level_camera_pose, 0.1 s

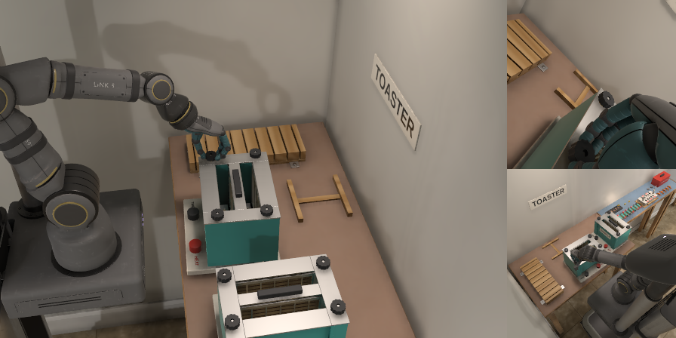R -92 839 1023, -1 100 0, 100 1 10, 18, tips 13 24 104, 18 55 105, 4 54 105. Base. Camera 1009, 0 65 76, 100 0 0
R477710506499600500600501510018t500500500i500500500m500500500 B500500500

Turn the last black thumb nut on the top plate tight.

R477710506499600500585500447003t502516495i499486495m499496499
